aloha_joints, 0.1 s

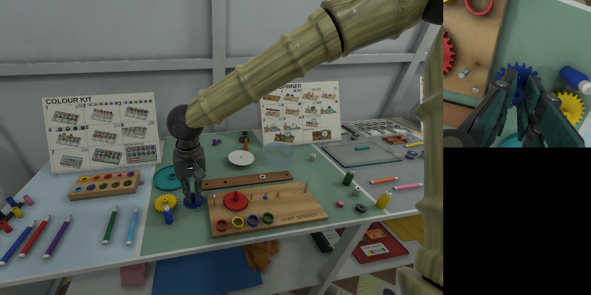R joints 143 22 47 123 -51 -55 71, 557 -22 879, 0 1 -100, 4 100 1, 13. Torso joints 436. Base. Camera 137 -19 1305, 82 -18 -54, -21 -98 0
[2.504, 0.391, 0.812, 2.153, -0.893, -0.962, 1.238, 0.11, 0.436, 0.000, 0.000, 0.000]

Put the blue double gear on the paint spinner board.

[2.559, 0.459, 0.824, 2.144, -0.849, -1.050, 1.180, 0.00, 0.435, 0.000, 0.000, 0.000]
